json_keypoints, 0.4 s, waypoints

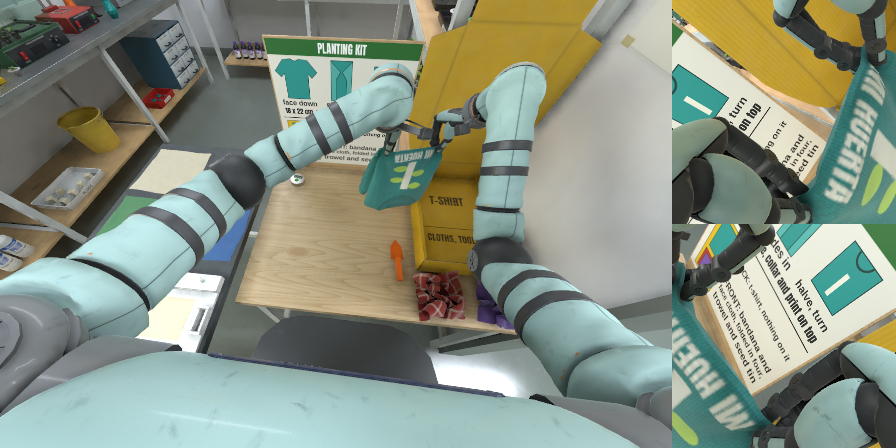R 582 -182 1102, 0 0 -100, 89 46 0, 2, tips 14 28 105, 19 42 105, 4 43 106. L 556 -64 1102, 0 0 -100, -97 22 0, 2, tips 12 -31 106, 18 -45 106, 3 -47 105. Base. Head 7 55. Camera 79 12 1480, 54 6 -84, 12 -99 0
{"right": {"points": [582.3, -182.0, 1222.0, 572.6, -187.1, 1102.0, 591.9, -177.3, 1101.9], "thumb": [14.2, 28.2, 105.3], "index": [19.1, 42.2, 105.4], "middle": [3.8, 42.6, 105.7]}, "left": {"points": [555.8, -63.9, 1221.8, 545.2, -61.5, 1101.8, 566.5, -66.4, 1101.8], "thumb": [11.9, -31.3, 105.6], "index": [18.4, -44.6, 106.2], "middle": [2.9, -46.8, 105.2]}, "base": [0.0, 0.0, 0.000], "head": [0.116, 0.968]}

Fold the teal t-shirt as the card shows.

{"right": {"points": [582.7, -186.7, 1221.2, 573.7, -190.9, 1101.2, 591.5, -181.8, 1101.2], "thumb": [14.3, 47.2, 98.6], "index": [16.7, 32.3, 101.5], "middle": [4.1, 36.6, 102.6]}, "left": {"points": [556.0, -68.4, 1221.5, 546.3, -65.7, 1101.5, 565.8, -70.2, 1101.5], "thumb": [14.2, -52.3, 97.7], "index": [16.4, -30.6, 100.3], "middle": [3.5, -42.0, 102.6]}, "base": [-4.4, -70.7, -0.133]}
